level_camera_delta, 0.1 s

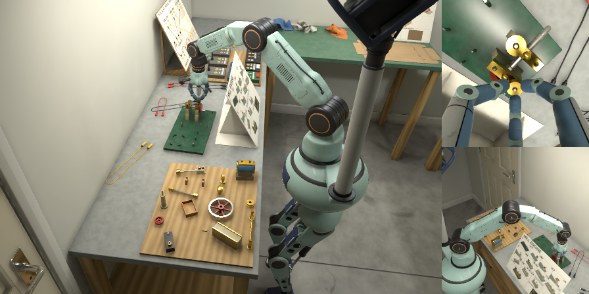R -82 880 1402, 0 100 0, -5 0 100, 18, tips 0 -18 146, 15 9 146, -14 8 145. Base. Camera 1853, 2 65 76, 100 -3 0

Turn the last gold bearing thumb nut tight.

R500501501500550500485t500507497i495497498m503497498 B500500500
